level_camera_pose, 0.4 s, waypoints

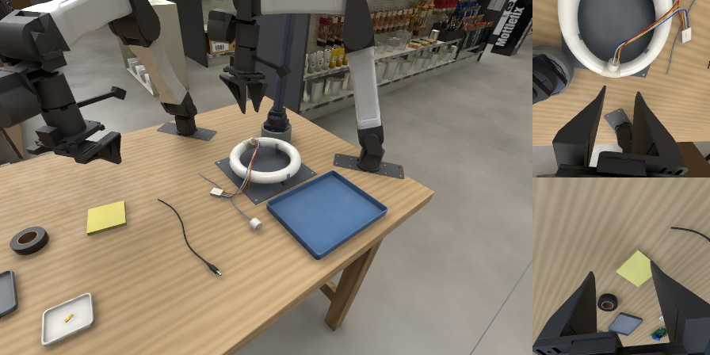R -354 352 492, -1 100 0, 97 1 -23, 75. L -33 312 670, -11 99 -13, -78 -16 -61, 40. Camera 469, 2 63 77, 100 -3 0
R411588373499600500597501477075 L492578418489599487422484439040

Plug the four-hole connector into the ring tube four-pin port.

L492576418487598488422482439040
